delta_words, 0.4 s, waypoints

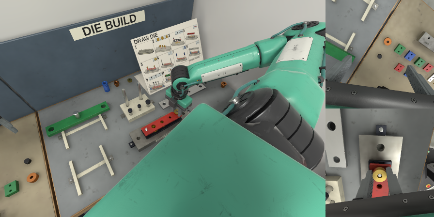R 67 604 439, 1 100 1, 71 0 -71, 26. L -494 431 195, 0 100 0, -57 0 -82, 110. Base. Head -47 53. Camera 684, 0 80 60, 100 0 0

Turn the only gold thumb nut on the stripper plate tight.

R near 1 cw 23 tipleft 1 open 15 L right 0 cw 1 B500500500 E501500
